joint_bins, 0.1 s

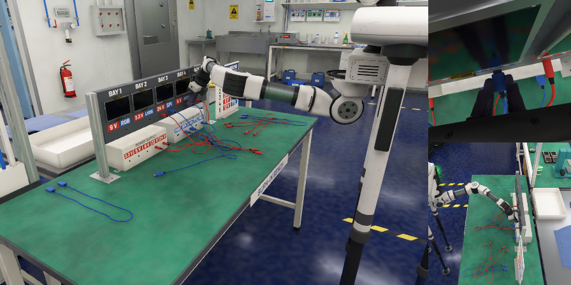R joints -21 100 92 73 -77 -71 -52, 943 -178 171, 50 -4 -86, -7 -100 1, 19. Torso joints 612. Base. Camera 165 1074 587, 42 -82 -39, -89 -46 -1

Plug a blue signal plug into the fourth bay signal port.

129 128 128 125 128 128 130 22 128 128 128 128
